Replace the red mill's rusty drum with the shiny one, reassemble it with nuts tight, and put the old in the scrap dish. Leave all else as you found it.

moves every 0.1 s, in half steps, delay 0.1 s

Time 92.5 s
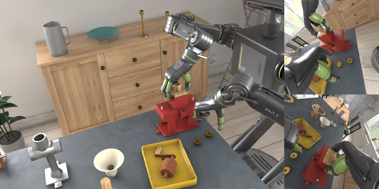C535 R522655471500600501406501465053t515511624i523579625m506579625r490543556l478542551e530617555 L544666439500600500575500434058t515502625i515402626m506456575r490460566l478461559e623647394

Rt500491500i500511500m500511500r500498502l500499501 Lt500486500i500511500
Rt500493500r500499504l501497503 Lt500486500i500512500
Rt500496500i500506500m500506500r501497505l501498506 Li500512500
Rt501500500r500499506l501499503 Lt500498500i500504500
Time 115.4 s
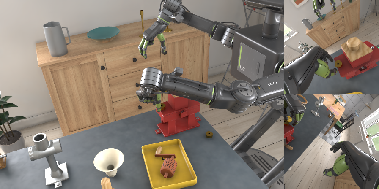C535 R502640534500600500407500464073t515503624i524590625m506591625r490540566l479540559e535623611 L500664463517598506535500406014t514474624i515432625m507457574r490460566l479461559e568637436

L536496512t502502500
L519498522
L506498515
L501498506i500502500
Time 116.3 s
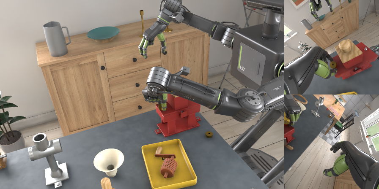C535 R503640533500600500407500464073t515503624i524590625m506591625r490540566l479540559e535623612 L505663465516598506535500406015t515474624i515432626m507457574r490460566l479461559e572641429

hold
L504496498
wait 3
L503500500500484500500t500504500i500496500e511500483
L504500498500470500500
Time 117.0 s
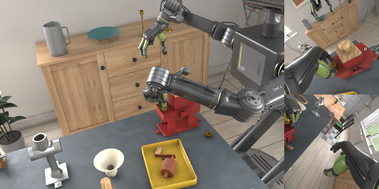C535 R503640533500600500407500464073t515503624i524590625m506591625r490540566l479540559e535623612 L505663465516598506535500406015t515474624i515432626m507457574r490460566l479461559e572640429

L505500496500466500500
L504498498502466501500
L503498500502466501500
L503498500500464500500
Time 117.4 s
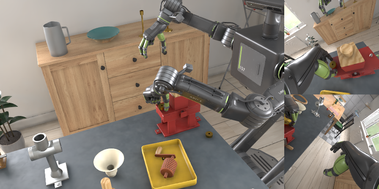C535 R503640533500600500407500464073t515503624i524590625m506591625r490540566l479540559e535623612 L505663465514598510557500418021t515478624i515428626m507457574r490460566l479461559e577642421

L503500500500464500500
L504498498500466500500
L502498497500466500500
L502498497502468501500e515492484
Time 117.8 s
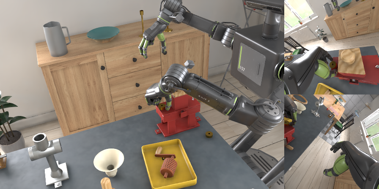C535 R503640533500600500407500464073t515503624i524590625m506591625r490540566l479540559e535623612 L505664465511599513577500436021t515478624i515428626m507457574r490460566l479461559e582643416

L501498498502480501500
hold
L503498500
Lt500494500i500507500
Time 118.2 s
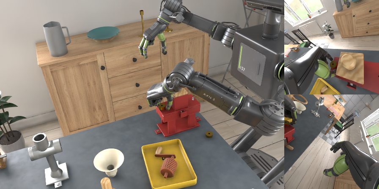C535 R503640533500600500407500464073t515503624i524590625m506591625r490540566l479540559e535623612 L505664464508598515586501448021t515478624i515428626m507457574r490460566l479461559e585642413

Lt500488500i500512500
Lt500493500i500507500
Lt501493498i501508497l500500499
Lt502483494i503519493m500500497r500500497l500500498
Lt503472489i505529487l501500497
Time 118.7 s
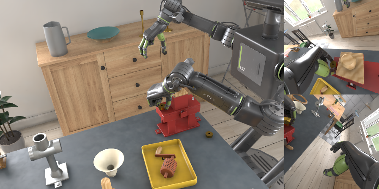C535 R503640533500600500407500464073t515503624i524590625m506591625r490540566l479540559e535623612 L505664464508599515586501448011t515472624i515434626m507457574r490460566l479461559e585642413

Lt503472489m500500497r500500497
Lt503472489i505529487m500500497r500500497l501499497
Lm500500497
Lm500500497r500500497l500500498
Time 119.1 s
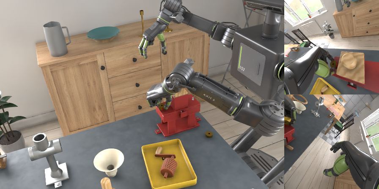C535 R502640533500600500407500464073t515503624i524590625m506591625r490540566l479540559e535623612 L505664464509598515586500448009t515470624i518435625m507457570r490460562l479461556e585642413

Lm500500497r500500497l500500498
L501496498500502500500
L501496498500514500500t505472489m500500497r500499498l500499498
L501496498500528500500
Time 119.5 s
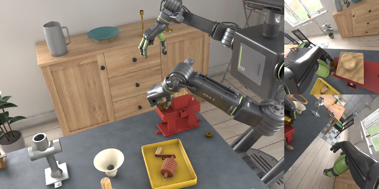C535 R503640533500600500407500464073t515503624i524590625m506591625r490540566l479540559e535623612 L505664464509599515585500447009t514470624i515436625m507457566r490460559l479460553e585642414

L500496500500534500500
L502496501500534500500t502472489i505529488m500499498r499499499l500499499
L502496501500534500500
L502496501500536500500
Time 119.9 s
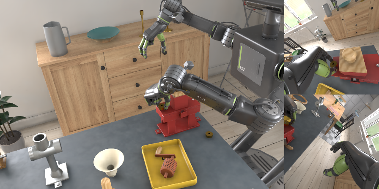C535 R502640533500600500407500464073t515503624i524590625m506591625r490540566l479540559e535623612 L505664464512598512571500429009t518470624i515436625m507456564r490459557l478459552e581643418

L503496502500536500500t499472488m500499500r500499499
L503496502500536500500
L503496502500536500500
L503496502499534502500
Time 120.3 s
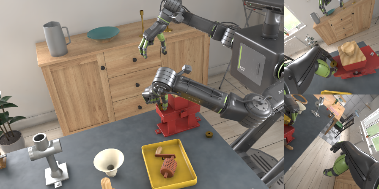C535 R502640533500600500407500464073t515503624i524590625m506591625r490540566l479540559e535623612 L504664464515598509550500413010t519470624i518435625m507455563r490458556l478459551e575642424

L503496502499526502500
L503496502500516500500
L504496501500512500500
L504496501498514499500t496472488
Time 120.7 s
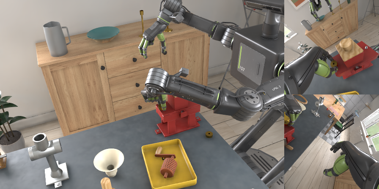C535 R502640533500600500407500464073t515503624i524590625m506591625r490540566l479540559e535623612 L504664464516598506533501406010t521470624i518435625m507455563r490458556l478459551e571640430

L503496502498514499500
L504498501502496501500
Lt495471488
hold
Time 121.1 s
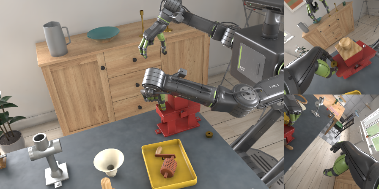C535 R502640534500600500407500464073t515503624i524590625m506591625r490540566l479540559e535623612 L504664465516598506529501404011t521471624i518436625m507455563r490458556l478459551e570639432

hold
hold
L507496500498500499500t496482495i501518494
L510494503t499497499i500503499
L509494502498502499500t501502500i501498500
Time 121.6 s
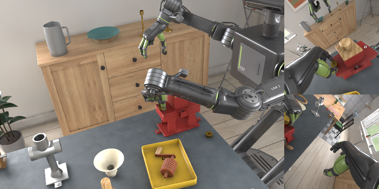C535 R502640533500600500407500464073t515503624i524590625m506591625r490540566l479540559e535623612 L504664465516598506531501405011t520471624i517436625m507455563r490458556l478459551e571640431

Lt501503500i501496500
L507496500t500507500i501494500m500501502r500501501l500501501
L506494499t497507500i499493500m500501505r500501504l500501504
L504474495t496505500i498496500m500502507l500501503
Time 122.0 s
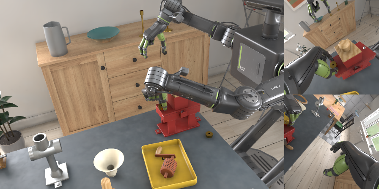C535 R503640534500600500407500464073t515503624i524590625m506591625r490540566l479540559e535623612 L505663465517598505530500405017t520475624i518431625m507455563r490458556l478459551e571640431

L504454485m499501507r500501507l501501506
L516458452499496502500t498500500m499500506l501501504
L529474419499494502500i499500500r500501505l501501504
L542488401500494500500r500500502
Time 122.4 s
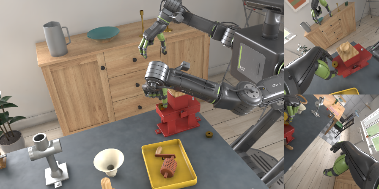C535 R502640534500600500407500464073t515503624i524590625m506591625r490540566l479540559e535623612 L506656460517598505531500405023t516480624i516427625m506457572r490459564l479460558e572636430

L552496409499494502500t499500500m500500501e548508436
L558506441496496512500e564524423
L558514476492498524500e575540421
L563522500488498529500e580542428
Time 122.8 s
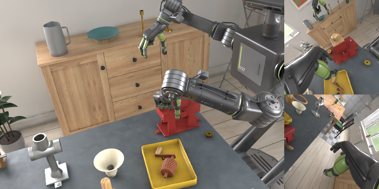C535 R503640533500600500407500464073t515503624i524590625m506591625r490540566l479540559e535623612 L516656442512599505535500406023t515480624i515427626m506457574r490460566l479461559e583638416

L566526515488500529500e587540435
L572532524489500532500
L577536531487500533500
L579538532488502536500
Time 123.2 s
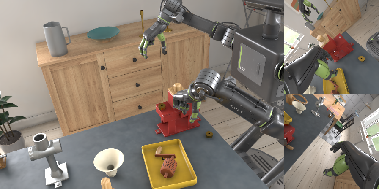C535 R503640533500600500407500464073t515503624i524590625m506591625r490540566l479540559e535623612 L529662444489599495536499407023t515480624i515427626m506457574r490460566l479461559e602647401

L579540532488502536500
L573546530489500532500
L559556528491500526500
L540562520494502518500
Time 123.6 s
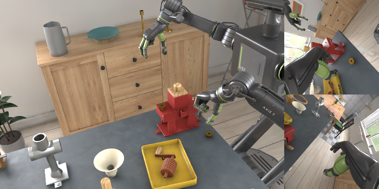C535 R503640533500600500407500464073t515503624i524590625m506591625r490540566l479540559e535623611 L545671450463592485536500407023t515480624i515427626m506457574r490460566l479461559e625653394

L520560510
L508544503
L503520502
hold
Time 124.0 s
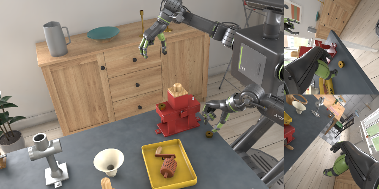C535 R503640533500600500407500464073t515503624i524590625m506591625r490540566l479540559e535623611 L550683452456588483536500407023t515480624i515427626m506457574r490460566l479461559e635656393

hold
hold
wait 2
L499498502
hold
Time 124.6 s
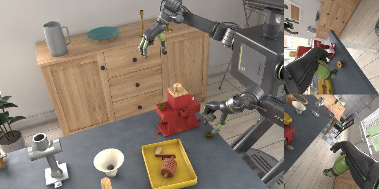C535 R503640533500600500407500464073t515503624i524590625m506591625r490540566l479540559e535623611 L550684452456588483535500407023t515480624i515427626m506457574r490460566l479461559e635656393

hold
hold
L504518501
L504536501
L503540500
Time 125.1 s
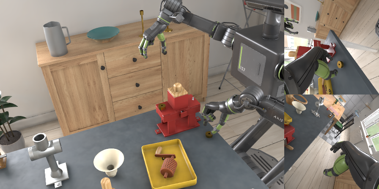C535 R503640533500600500407500464073t515503624i524590625m506591625r490540566l479540559e535623611 L550685452456588483535500407023t515480624i515427626m506457574r490460566l479461559e635657393

L503532500
L503516500
hold
hold
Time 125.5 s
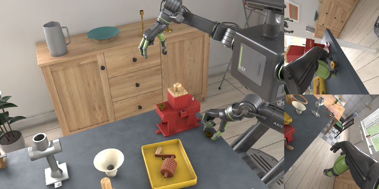C535 R503640533500600500407500464073t515503624i524590625m506591625r490540566l479540559e535623611 L550692452456588483535500406023t515480624i515427626m506457574r490460566l479461559e637659393

Lt500495500i500506500
Lt500489500i500512500
Lt500489500i501513500
Lt500491500i500506499
Lt500499499i500504498
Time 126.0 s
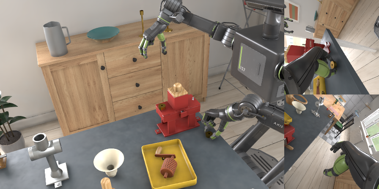C535 R503640533500600500407500464073t515503624i524590625m506591625r490540566l479540559e535623611 L550692452456588483535500406012t515473624i515435626m506457574r490460566l479461559e637659393

Lt501494498i501509497m500500499r500500499l500500499
Lt501490497i502514496m500500497r500500497l500500497
Lt501487497l501500497
Lt501486496m500500497r500500497
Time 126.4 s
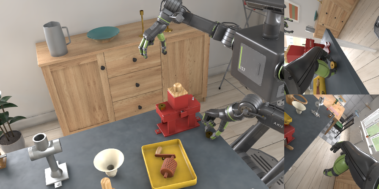C535 R503640533500600500407500464073t515503624i524590625m506591625r490540566l479540559e535623611 L550692452456588483535500407012t515473624i515437625m506456573r490460564l479461558e637659393

Lm500500497r500500497l501499498
Lm500500497l500500498
Lm500500497r500500497l500500498
Lt501487497m500500497l500500498
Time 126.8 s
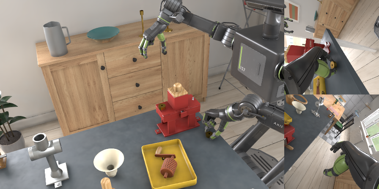C535 R503640533500600500407500464073t515503624i524590625m506591625r490540566l479540559e535623611 L550692452456588483535500407011t515473624i515437625m506456569r490460561l479461555e637659393

L502494501m500500497r500499497l500499498
L502476501
L502452501m500500497l500499498e491482498
L500428503r500499498e481476498
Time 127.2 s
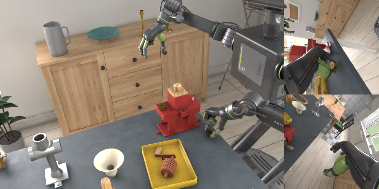C535 R503640533500600500407500464073t515503624i524590625m506591625r490540566l479540559e535623611 L550689452456588483535500407011t515473624i515437625m506456565r490459558l479460552e637658393

L499410504e470472500
L498404506m500499499r499499499l500499499
L494400511
L488408526
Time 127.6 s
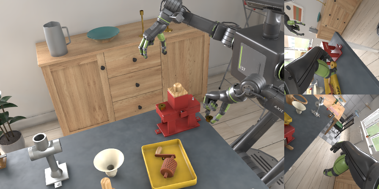C535 R503640533500600500407500464073t515503624i524590625m506591625r490540566l479540559e535623611 L549670453456588483536500407011t515473624i515437625m506456563r490458556l478459551e631653393

L479420544
L468446566
L461470581
L461490584
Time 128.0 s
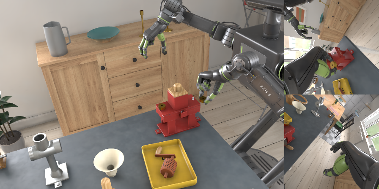C535 R503640533500600501407500464073t515503624i524590625m506591625r490540566l479540559e535623611 L543655464457589484535500406012t515473624i515437625m506455563r490458556l478458551e613647396

L466502577
L481520548
L495530519
L502522504
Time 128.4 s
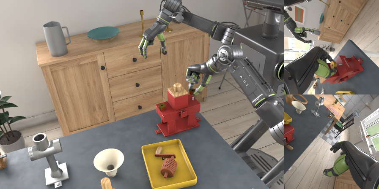C535 R502640534500600500407500464073t515503624i524590625m506591625r490540566l479540559e535623611 L536658478457589483536499407012t515473624i515437625m506455563r490458556l478458551e597645404

hold
hold
hold
L503498500
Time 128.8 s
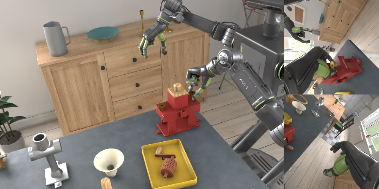C535 R503640533500600500407500464073t515503624i524590625m506591625r490540566l479540559e535623611 L536660478456588483535500407012t515473624i515437625m506455563r490458556l478458551e597647404

L504500498
L507502498
L506502499
L503504500
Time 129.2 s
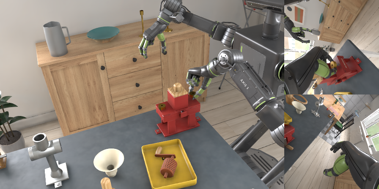C535 R503640533500600500407500464073t515503624i524590625m506591625r490540566l479540559e535623611 L537660478456588483535500406012t515473624i515437625m506455563r490458556l478458551e598647403

L502506501
L502506501
L503506500
L503506500
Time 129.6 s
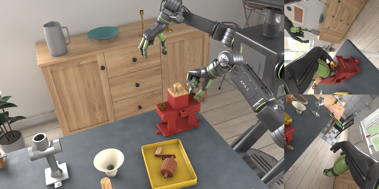C535 R503640533500600500407500464073t515503624i524590625m506591625r490540566l479540559e535623611 L537662478456588483535500406012t515473624i515437625m506455563r490458556l478458551e598648403

L502506501
L502504501
L502506501e505496496
L500508500e505500496
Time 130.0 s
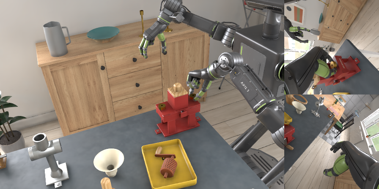C535 R503640533500600500407500464073t515503624i524590625m506591625r490540566l479540559e535623611 L537663478456588483535500407012t514473624i515437625m506455563r490458556l478458551e599649403

L500496500e497508500
Lt503487497r500499500e495504504
hold
hold
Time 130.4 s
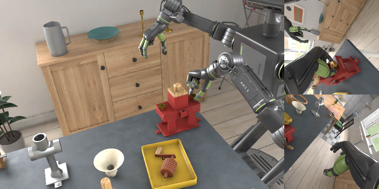C535 R503640533500600500407500464073t515503624i524590625m506591625r490540566l479540559e535623611 L537663478456588483535500406012t515473624i515437625m506455563r490457556l478458551e599649403

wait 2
Lt501492498i501506498
Lt500499500i500501500
Lt500502500i500498500
Lt500503500i500497500
Li500498500
hold
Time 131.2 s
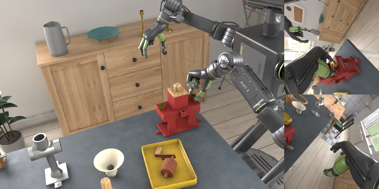C535 R503640533500600500407500464073t515503624i524590625m506591625r490540566l479540559e535623612 L537663478456588483535500406015t515475624i515435625m506455563r490457556l478458551e599649403

Lt500499500i500499500m500501502r500501502l500501501
Lt500498500i500499500m500501506r500503503l500501504
L510498503m500502507r500502506l501502506
L526498509i500499500m500502504
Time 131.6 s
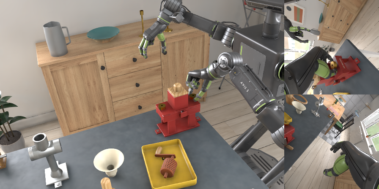C535 R503640533500600500407500464073t515503624i524590625m506591625r490540566l479540559e535623612 L537663478456588483535500406016t515476624i515433625m506456567r490459559l478459553e599649403

L528498516m500500502
L513498522m500499502r500500502l500500501
L492500517m500499504r500500502l500500502
L475498496m500500502r500500502
